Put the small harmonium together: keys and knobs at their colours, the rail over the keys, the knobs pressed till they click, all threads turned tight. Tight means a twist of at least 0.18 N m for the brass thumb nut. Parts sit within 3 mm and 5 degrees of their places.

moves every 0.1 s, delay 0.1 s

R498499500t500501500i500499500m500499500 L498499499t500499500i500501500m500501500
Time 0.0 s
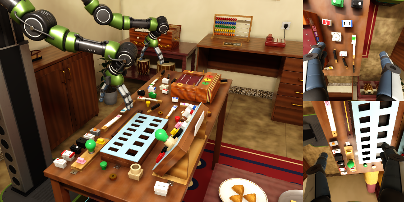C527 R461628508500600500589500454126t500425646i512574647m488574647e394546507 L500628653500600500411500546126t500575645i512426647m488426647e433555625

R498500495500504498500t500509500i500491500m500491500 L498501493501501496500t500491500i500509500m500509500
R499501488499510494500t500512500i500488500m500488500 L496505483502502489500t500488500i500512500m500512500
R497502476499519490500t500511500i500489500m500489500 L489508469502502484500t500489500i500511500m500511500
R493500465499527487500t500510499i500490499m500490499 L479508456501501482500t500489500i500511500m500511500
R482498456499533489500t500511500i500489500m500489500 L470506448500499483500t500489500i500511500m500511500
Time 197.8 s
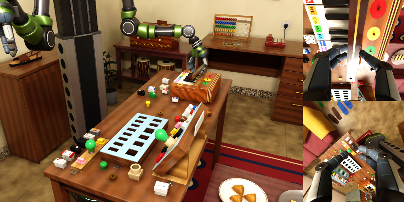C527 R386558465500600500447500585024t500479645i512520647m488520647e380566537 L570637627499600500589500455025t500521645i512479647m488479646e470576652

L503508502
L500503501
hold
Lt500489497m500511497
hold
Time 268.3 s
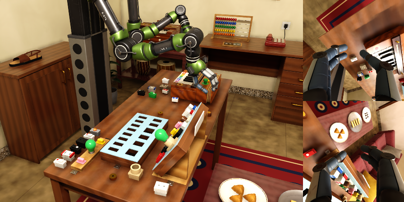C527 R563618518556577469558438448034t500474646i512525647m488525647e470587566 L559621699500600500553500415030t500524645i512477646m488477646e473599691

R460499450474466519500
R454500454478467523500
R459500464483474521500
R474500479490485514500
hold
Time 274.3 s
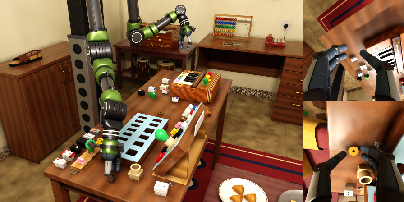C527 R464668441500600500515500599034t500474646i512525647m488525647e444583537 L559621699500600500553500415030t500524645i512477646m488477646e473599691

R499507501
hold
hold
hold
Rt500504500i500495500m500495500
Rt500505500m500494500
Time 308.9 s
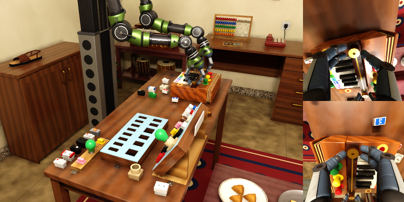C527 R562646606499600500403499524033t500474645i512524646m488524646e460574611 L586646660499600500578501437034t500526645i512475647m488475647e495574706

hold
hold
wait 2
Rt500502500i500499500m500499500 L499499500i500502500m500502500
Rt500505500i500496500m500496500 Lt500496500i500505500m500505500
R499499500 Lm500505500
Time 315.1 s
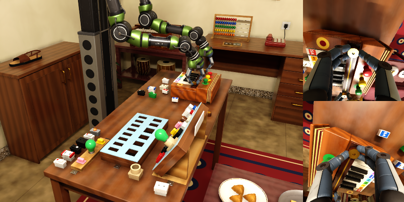C527 R563646606500600500401500490017t500482645i512516646m488516646e460574609 L586646660500600500594500467017t500519644i512485646m488485646e494574706

R497499500500491500500t500501500i500499500m500499500 L498498501500492500500t500499500i500501500m500501500
R497499500500476500500t500499500i500501500m500501500 L498498501500476500500t500501500i500499500m500499500
R498499500500460500500t500498500i500503500m500503500 L498498500500460500500t500502500i500497500m500497500
R498500500500447500500t500498499i500504500m500505500 L498499500501446500500t500503500i500496500m500496500
R499500500500437500500t500496499i500507500m500507500 L499499500501438500500t500504500i500492500m500493500
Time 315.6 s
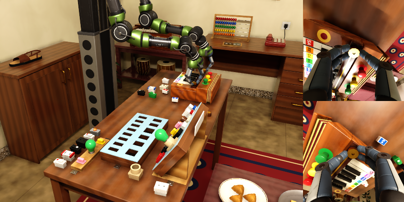C527 R562646606499600500409499459023t500478646i512517646m488517646e461573609 L586646660499600500600501498023t500523645i512483647m488483646e495574705

R500499500501432500500t500497499 L500499500501432499500t500504500
R501498500501430500500t500497499 L500498500501430499500m500495500
R501498500501429500500t500499500 L500498499501429499500t500499500
R501498500501429500500m500501501 L500499500501429500500t500499500
R500498501501429500500 L500499500500429500500
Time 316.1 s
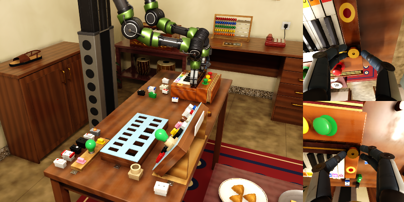C527 R562646605500600498487498401033t500474645i512524646m488523646e475569604 L586646660500600499554501584033t500526645i512476647m488476646e506570695

R500498501501429501500i500501500 L499499501500429500500
R499498501501429501500 L499498501500429501500
R499497501500429501500 L499498501500429501500
R498498501500429501500 L499498501500430501500
R498498501500430501500 L499498502501430501500
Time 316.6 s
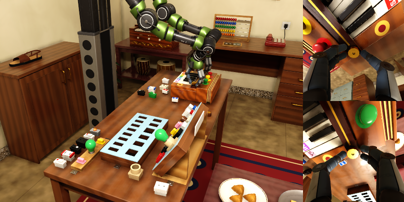C527 R563646605501600500581499441033t500474645i512524646m488524647e495558604 L586646660501600499452501588033t500526645i512476647m488476646e522561687

R498498501500430501500 L499498502500429501500
R498498502500429500500 L498498501500429501500
R498498502500429500500 L498499501500429501500
R498498501499429500500 L498499501500429501500
R498498500499429500500 L498498501499429500500
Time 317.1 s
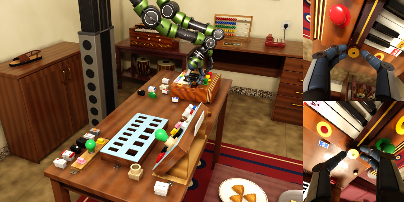C527 R563646606501600501591499542033t500474645i512525646m488524647e499555611 L586646660501600500400501501033t500526645i512476647m488476646e529558691

R497499500499429500500 L498498501499429500500
R497499499499430500500 L497498500499430500500
R498499499499430500500 L498499500499430500500
R498499499499429500500 L498499500500429500500
R498499499499429500500 L498499500500429500500
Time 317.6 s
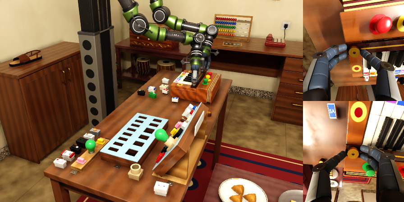C527 R563646606500600501508499600033t500474645i512525646m488524647e483565615 L586646660500600501451501413033t500526645i512476647m488476646e517567701

R498499499500429499500 L498499499499429500500
R498499499500429499500 L498499499499429499500
R498499499500432499500 L498499499500433499500
R499499499500438498500 L499499499500438499500
R500499499500445498500 L499499499500445498500
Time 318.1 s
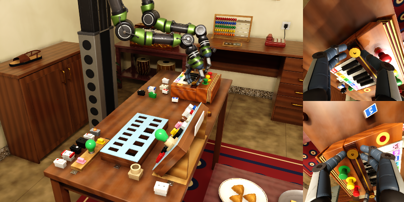C527 R562646606498600500417498556033t500474645i512525646m488524647e464573612 L586646660499600501551502414033t500526645i512476647m488476646e499573706

R501499499500462498500 L500499498499461498500
R501499499500480499500
hold
L499499500500498500500
hold
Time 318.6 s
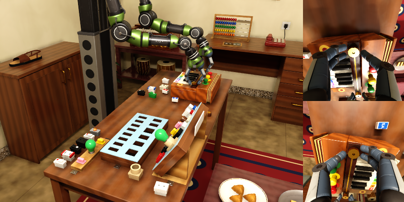C527 R563646606500600500401500516033t500474645i512525646m488524647e460574610 L586646660500600500582500443033t500526645i512476647m488476646e495574706

hold
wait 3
L499501501
hold
hold
hold
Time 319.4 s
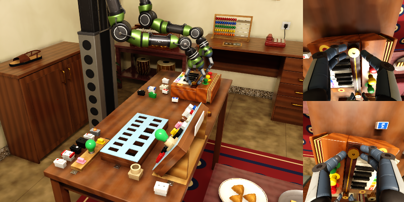C527 R562646606500600500401500516033t500474645i512525646m488524647e460574610 L586646660500600500583500444033t500526645i512476647m488476646e495574706

Rt500502500i500497500m500496499 Lt500497500i500504500m500503500
Rt500504500i500496500m500494499 Lt500495500i500505500m500505500
Rm500494500 Li500505500
Rt500504500i500496500m500495500 Lt500495500i500505500m500505500
Rt500504500i500496500m500496500 Lt500501500i500505500m500505500
Ri500496500m500495500 L499499500t500501500i500505500m500505500
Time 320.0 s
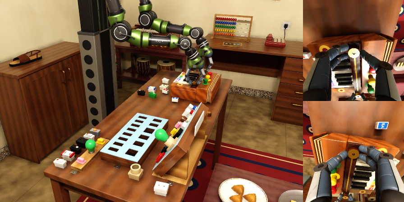C527 R562646606500600500401500516025t500478645i512521646m488518647e460574610 L586646660500600500583500444025t500522646i512481647m488481646e495574706

Rt500499500i500496500m500499500 Li500505500m500505500
Ri500496500 Li500505500m500501500
Ri500496500m500500499 Li500506500m500499500
Ri500496500 Lt500494498i500504498m500504498
Rt500505499i500498499m500495499 Lt500488496i500507496m500509497
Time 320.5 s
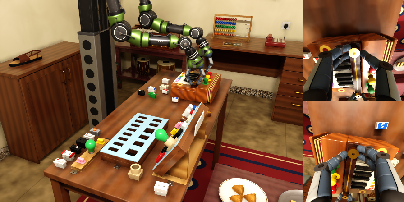C527 R562646606500600500401500516022t500477645i512516647m488517647e460574610 L586646660500600500583500444022t500524646i512486648m488483647e495574706

Rt500509497i500495498m500492498 Lt500489497i500506497m500508498
R499499500500502499500t500508498i500496498m500493498 L500499500500502500500t500490497i500507497m500508498
R499499500500516500500t500508498i500494498m500493498 L499499500500517500500t500490497i500508497m500509497
R498499501500534500500t500509497i500493497m500492497 L499499500500535500500i500509497
R499499501500550500500t500510497m500491497 L499499501500550500500
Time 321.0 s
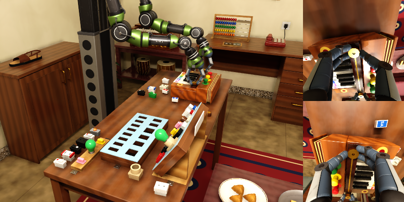C527 R562646606499600500404499526019t500479645i512515646m488516646e460574610 L586646660499600500576501435019t500521645i512486646m488485647e495574706

R499499501499559500500t500511496 L499499500500559500500
R499499500499564499500t500513496i500493498m500490497 L499499500499564499500
R499499500499567499500t500514495i500492497m500489496 L499499500499567499500t500488496i500509496m500509497
R499499500499567500500t500514495i500491497m500488496 L499499500499567500500
R500499500499567500500 L499499500499567500500
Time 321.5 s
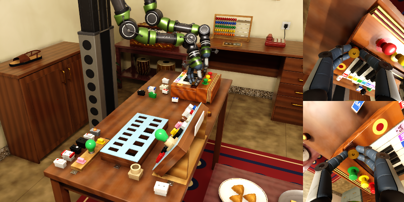C527 R562646606500600501461499592018t500480645i512514646m488516646e469571613 L586646660501600501496501400018t500521645i512487646m488485646e505572705

R500499500499567501500t500511496i500493497m500490496 L499499500499567501500
R499499500499567501500t500510497i500494498m500491497 L499499500500567501500
R499499499500567501500t500511496i500493497m500490496 L498499500500567501500
R499499499500567501500t500513496i500491497m500488496 L498499500500567501500
R499499499500567501500t500514495 L498499500500566501500t500486495i500510496m500510496
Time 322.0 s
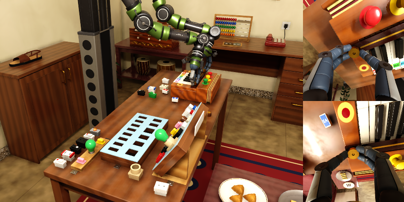C527 R562646606501600500565499576018t500480645i512514646m488516646e492560614 L587646660501600500409501459018t500521645i512487646m488485646e525562696

R499498500500567501500 L498498501501566501500t500485494i500511495m500512495
R499498499500567500500 L498499501501566500500
R498499499500567500500 L498499501501567500500
R498499499501567500500 L498498501500567500500t500486495
R498499500501567500500 L498498501500567500500
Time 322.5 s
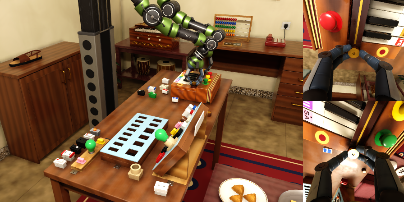C527 R563646606500600499600500497018t500480645i512514646m488515646e501553610 L586646660500600499411501546018t500521644i512486646m488485646e530557689

R498499500501567500500 L499499502501567500500
R498499500501568500500 L499499502501567499500
R498499500501568499500 L499499501501567499500
R498499500501568499500 L499499502500567499500
R498499500501567499500 L499499502500567499500
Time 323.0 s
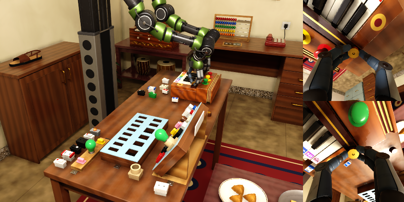C527 R563646606499600499551499414018t500480645i512514646m488515646e493559604 L586646660499600499490501600018t500520644i512486646m488485646e521562687

R498499500501567499500 L499499502500567499500
R498499500501568499500 L500499501500567498500
R498499501500568498500 L500499501500567498500
R498499501500568498500 L499499501499567498500
R498499501500567498500 L499499501499568499500
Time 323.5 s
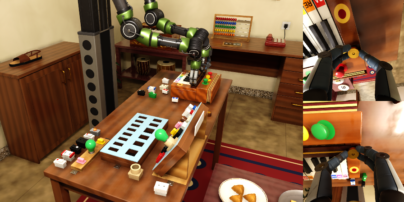C527 R562646606498600499455498411018t500480645i512514646m488515646e474569605 L586646660498600500579501562018t500520644i512486646m488484646e505571696

R499499500500565498500 L500499501499566498500
R499499500500562498500 L500499501499562498500
R499499501500555498500 L500498500498554498500
R499499501500536497500 L500498500498536498500
R500499501500518497500
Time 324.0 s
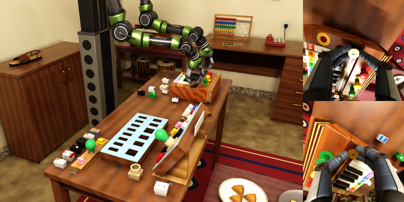C527 R562646606498600500402498481018t500480645i512514646m488515646e461573609 L586646660498600502597502476018t500520644i512487646m488485646e495574704

hold
hold
Rt500509497i500495498m500492496
hold
hold
R499499500m500491497 L500498500
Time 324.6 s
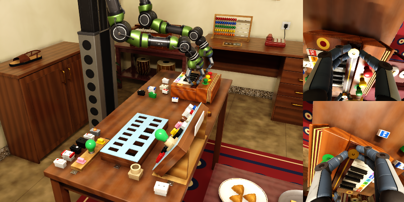C527 R562646606500600500401500490018t500480645i512514646m488516646e460574609 L586646660500600500594501467018t500520644i512487646m488485646e494574706

R499499500500500500500
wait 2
R499499500500497500500t500506498i500496499m500493498 L500498500500497500500t500491497i500508497m500509497
R499499500500492500500t500502500i500499500m500498500 L500498500500492500500t500497499i500502499m500503499
R499499500500476500500t500499500i500501500m500501500 L500498500500476500500t500501500i500499500m500499500
R499499500500460500500t500498500i500502500m500502500 L500498500500460500500t500502500i500498500m500498500
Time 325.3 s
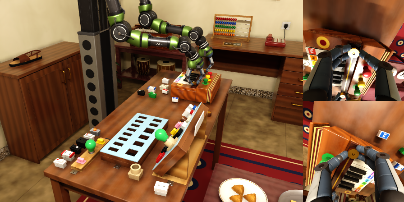C527 R562646606500600500401500484020t500479645i512515646m488516646e460574609 L586646660499600500596501473019t500521644i512486646m488484646e495574705

R499500500500447500500t500497500i500503500m500504500 L500498500500446500500t500504500i500497500m500497500
R499500501500439500500t500497500i500504500m500504500 L500499499501439499500t500504500i500496500m500497500
R500499500501435499500 L500499499501436499500i500496500
R501498500501434499500t500499500i500503500m500503500 L500499500501434499500t500499500
R501498500501434500500t500501500i500505500m500504500 L499499500501434499500t500499500i500495500m500497500
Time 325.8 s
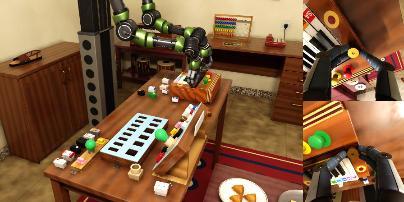C527 R562646606499600499445499416028t500475645i512519646m488520646e468572606 L586646660499600499585501552028t500525645i512482646m488479647e500572700

R500498500501434500500t500501500 L499499501501434500500i500495501m500497500
R500498501501434500500t500500501 L499499500501434500500t500501501m500497500
R499499501501434500500t500499500i500502500 L499498501501434501500i500497500
R499498501500435501500t500499500 L499498501501434501500
R498498501500435501500 L499498501500435501500i500499500
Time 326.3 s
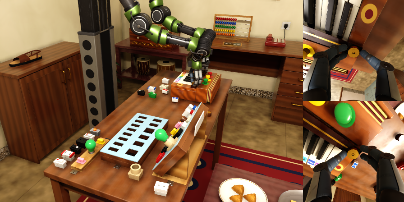C527 R563646605501600500540500408032t500475645i512524646m488524646e486563603 L586646660500600499502501600032t500525645i512476647m488476647e515565689

R499498501500435501500 L499499501500435500500
R498498501500434501500 L499499502500435500500
R498498502500434500500 L499498502500434501500
R498498502500434500500 L499498502500434501500
R498498501500435500500 L499498501500434501500
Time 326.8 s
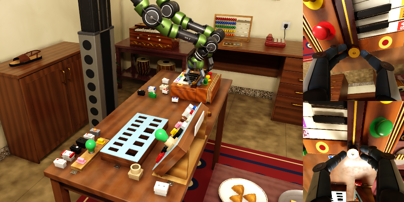C527 R563646606501600500599499483033t500474645i512524646m488524646e501553606 L587646660501600499418501557032t500525645i512476647m488476647e528557687

R498498501500435501500 L498499501500435501500
R497498500499450501500 L497498501500450501500
R497499500499471501500 L497498501500472501500
L498498500500489500500
hold
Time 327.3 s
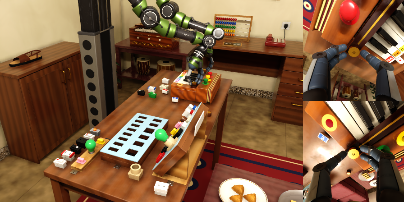C527 R562646606500600500584500554033t500474645i512524646m488524646e498556613 L586646660500600500401500487032t500525645i512476647m488476647e529559693

L499500499
hold
hold
hold
hold
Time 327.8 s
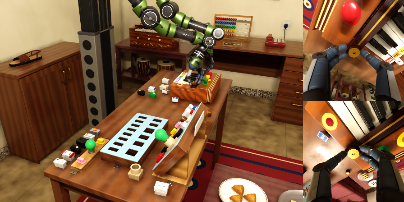C527 R562646606500600500584500555033t500474645i512524646m488524646e498556613 L587646660500600500401500486032t500525645i512476647m488476647e529559693

L498499500
R498499500
L498499500
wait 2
Rt500501500i500499500m500499500 Lt500498500i500502500m500502500
Rt500505500i500496500m500495500 Lt500495500i500505500m500505500
Li500505500
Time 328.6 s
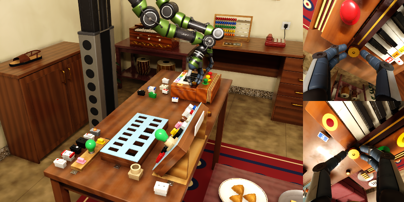C527 R562646606500600500584500554032t500475645i512524646m488524646e497556613 L586646660500600500401500486031t500524645i512476647m488477647e528559693

Ri500496500m500495500 Lt500495500i500505500m500505500
Rt500504500i500496500m500495500 Lt500498500i500505500m500505500
Rt500499500i500496500m500495500 Lt500501500i500505500m500505500
Rt500499500i500496500m500495500 Lt500501500i500505500m500505500
Ri500496500m500500499 Li500500499m500505500
Rt500502499i500499499m500498499 Lm500506500
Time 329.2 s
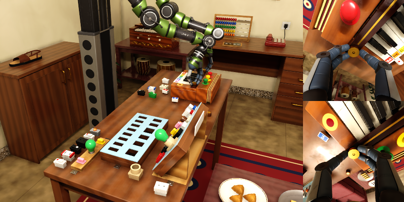C527 R562646606500600500584500554022t500478646i512518646m488517647e497556613 L586646660500600500401500486022t500522646i512483647m488484647e528559693

Rt500518493i500488495m500487495 Lt500497499i500504499m500502499
Rt500528487i500480491m500478491 Lt500481493i500515495m500513494
Rt500530485i500477490m500476489 Lt500474488i500521492m500518491
R498498500500501499500t500529485m500476489 L498499500500501500500t500477490i500519493
R499497500500515499500i500477490m500475489 L498499500500515500500t500474487i500522490m500520490
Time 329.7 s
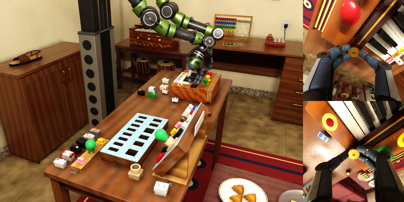C527 R562646606500600500584500554016t500482644i512515645m488515646e497556613 L586646660500600500401500486017t500520645i512484646m488487646e528560693

R499497500500536499500t500529484i500477489m500475488 L499499499500536500500t500472486i500525489m500523489
R499496500500552500500t500530483i500476488m500473487 L498499499500552500500m500522489
R499496499501560500500t500534480i500474487m500471485 L498498499500560500500t500470484i500527487m500524488
R499497499501562500500t500536478i500471485m500469483 L498498499500562500500t500466480i500530485m500527485
R499497499500563500500t500536477 L498498499500563500500t500463477i500533482m500530483
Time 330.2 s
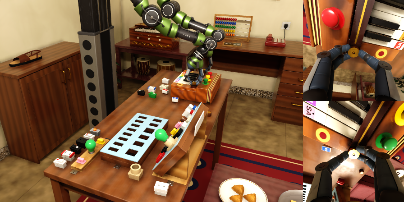C527 R562646606501600500600499506016t500482644i512514645m488515646e500554609 L586646660501600499407501537016t500519644i512484646m488488646e530557689

R499497499500563500500 L498498500501563500500
R499497499500563500500m500469483 L498498500501564500500
R499497499501563500500 L497498500501564500500
R498497499501563500500 L497498500501564500500
R498497499501563499500 L497498500501563500500
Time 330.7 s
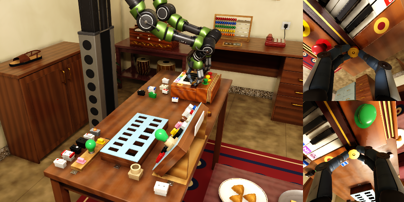C527 R562646606500600499563499422015t500482644i512514645m488514646e493559604 L587646660500600499476501597015t500518644i512484646m488488646e521562687

R498497499500563499500 L497498500501563499500
R498497499500564499500 L497499501501563499500
R498497499500563499500 L497498501501563499500
R498496499501549499500 L497498501501549499500
R497496500501528499500 L498498501500528499500
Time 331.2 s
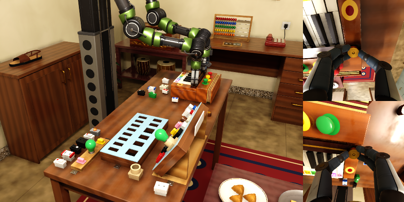C527 R563646606499600499474499403015t500482644i512514645m488514646e475569604 L586646660499600500564501577015t500518644i512485646m488488646e506570695

L498498501500511499500
hold
hold
R497497499499516499500 L498498501500516499500
R497497500499529499500 L498498501500529499500
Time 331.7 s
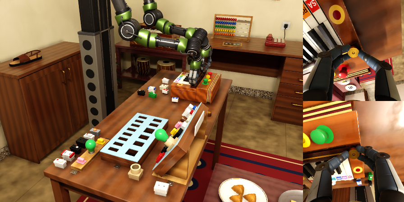C527 R563646606499600500451500413015t500482644i512514645m488514646e471571605 L586646660499600500581501559015t500518644i512485646m488488646e503572697

R497496500499527499500 L498498502500527499500
L498498502500516499500
Lt500464478i500533481
hold
hold
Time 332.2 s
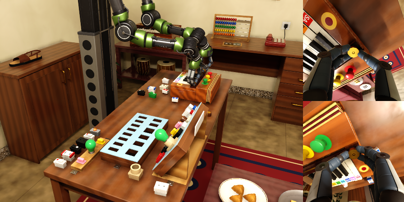C527 R562646606499600500430499429015t500482644i512514645m488515646e466572607 L586646659499600500594500535014t500518644i512485646m488488646e499573700

hold
R499497499499514499500 L498498502500513500500
R500497499499524499500 L498498502500524500500
R500496499500522499500 L498498502500522499500
R500496499500513499500 L498498502500513499500
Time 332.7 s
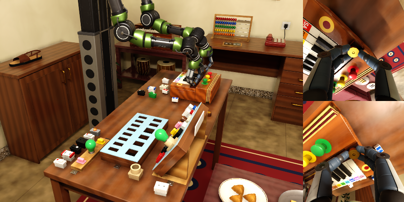C527 R562647606499600500419499441015t500482644i512514645m488515646e464573607 L586646659499600500598501519014t500518644i512485646m488488646e498573702

Rt500536479m500467482
hold
hold
L499498502500514500500
L499498502500524500500
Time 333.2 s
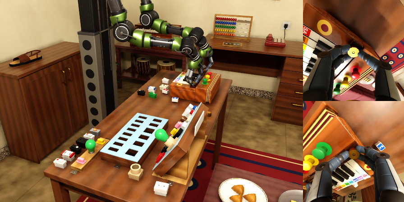C527 R562646606499600501416499446015t500482644i512514645m488515646e463573608 L586646659500600501599500512014t500518644i512485646m488489646e497574703

L499498502499523499500
hold
Lt500464479i500534480
hold
hold
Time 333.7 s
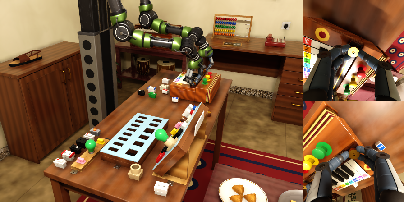C527 R562646606499600501416499446015t500482644i512514645m488515646e463573608 L586646659500600500600500490014t500518644i512485646m488489646e495574704

Rt500528485i500478489m500474487 Lt500472485i500527486m500522488
Rt500510496i500492497m500491497 Lt500490497i500510497m500508497
Rt500499500i500501500m500501500 Lt500501500i500499500m500499500
Rt500498500i500502500m500502500 Lt500502500i500498500m500498500
Rt500498500i500503500m500503500 Lt500503500i500497500m500497500
Rt500497500i500504500m500503500 Lt500503500i500497500m500496500
Rt500492500i500509500m500509499 Lt500508500i500491500m500487500
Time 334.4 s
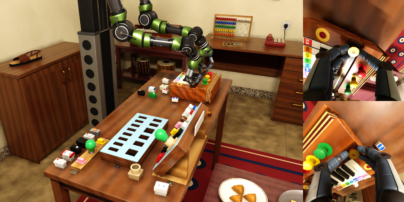C527 R562646606500600500415500447023t500478644i512517646m488519647e463573608 L586646660500600500599500489022t500522645i512481647m488486646e495574705

Rt500492501i500509501m500509499 Li500492500m500485500
Rt500496501m500506500 Lt500504501i500494500m500487500
Rt500500501 Lt500500501m500495500
Lm500501500
Rm500499500 Lm500502500
hold
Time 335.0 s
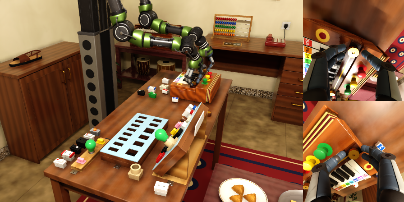C527 R562646606500600500415500447037t500473645i512526647m488527647e463573608 L586646660500600500599500489038t500528646i512474647m488472646e495574705

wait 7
R499498500 L499498500
R499490500 L499490500
R497481499 L498480501
R492470494 L497470509
R485463488 L496463519
R477457482 L494458529
